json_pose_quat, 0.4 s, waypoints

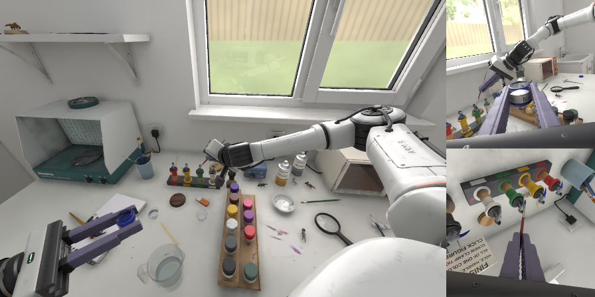R 622 -319 170, 82 -9 -57, 51 57 64, 5. L 430 -11 252, 0 -100 0, -100 0 0, 36. Base. Head -35 34. Camera 143 -51 582, 68 -47 -56, -57 -82 0
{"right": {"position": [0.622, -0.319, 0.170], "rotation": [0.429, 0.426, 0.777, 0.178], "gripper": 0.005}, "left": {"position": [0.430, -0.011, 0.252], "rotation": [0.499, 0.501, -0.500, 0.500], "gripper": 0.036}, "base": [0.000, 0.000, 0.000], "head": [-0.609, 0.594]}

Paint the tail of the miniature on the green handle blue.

{"right": {"position": [0.615, -0.314, 0.168], "gripper": 0.000}, "left": {"rotation": [0.499, 0.501, -0.501, 0.500], "gripper": 0.000}}
